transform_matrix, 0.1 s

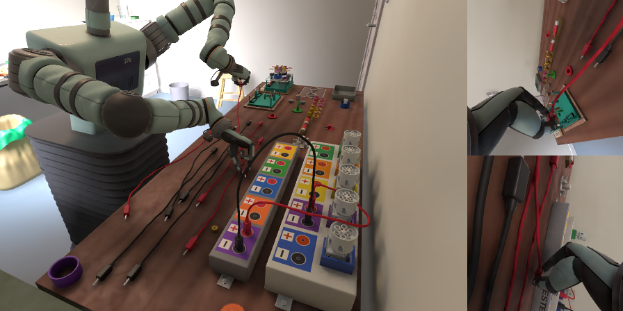R 588 -69 21, 36 -66 -66, 88 47 2, 2, tips 14 28 105, 13 48 106, 5 37 53. L 425 329 133, -29 66 -70, -91 -41 0, 2, tips 12 -29 104, 13 -49 106, 6 -38 52. Base. Camera 804 -662 437, -33 79 -51, 93 38 -1
right matrix: -0.301 0.882 0.364 0.588 0.586 0.472 -0.659 -0.069 -0.753 0.015 -0.658 0.021; gripper: 0.002; thumb: 0.014 0.028 0.105; index: 0.013 0.048 0.106; middle: 0.005 0.037 0.053
left matrix: 0.281 -0.914 -0.292 0.425 -0.636 -0.405 0.657 0.329 -0.719 0.001 -0.695 0.133; gripper: 0.002; thumb: 0.012 -0.029 0.104; index: 0.013 -0.049 0.106; middle: 0.006 -0.038 0.052
base: 0.000 0.000 0.000

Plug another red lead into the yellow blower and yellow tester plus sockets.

right matrix: -0.298 0.881 0.366 0.589 0.618 0.471 -0.630 -0.067 -0.727 0.039 -0.685 0.041; gripper: 0.000; thumb: 0.015 0.039 0.101; index: 0.015 0.037 0.102; middle: 0.005 0.038 0.053
left matrix: 0.291 -0.924 -0.247 0.440 -0.684 -0.381 0.622 0.319 -0.669 -0.012 -0.743 0.158; gripper: 0.000; thumb: 0.014 -0.039 0.101; index: 0.015 -0.038 0.103
